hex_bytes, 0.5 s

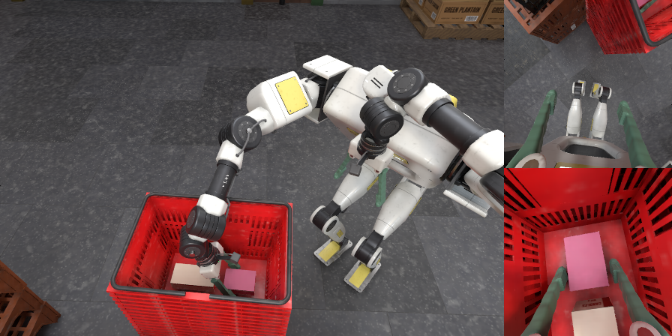R -63 1020 478, 41 91 -4, -10 0 -100, 88. L 303 700 605, 4 100 4, -68 0 73, 124. Camera 1669, 0 72 70, 100 0 0

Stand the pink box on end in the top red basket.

800800800804806801735800800800800800800000
